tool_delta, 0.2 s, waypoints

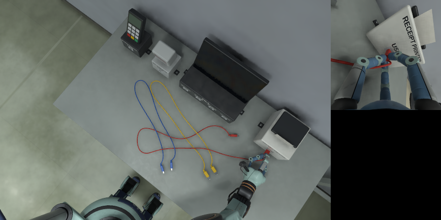R 412 1157 -14, 56 35 75, 80 -47 -38, 2, tips 0 -7 145, 13 7 145, -6 0 144. Base. Camera 1199, -2 99 17, 100 2 0

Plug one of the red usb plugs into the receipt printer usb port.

R501502505499500500498t500510495i486492491m514495492 B500500500
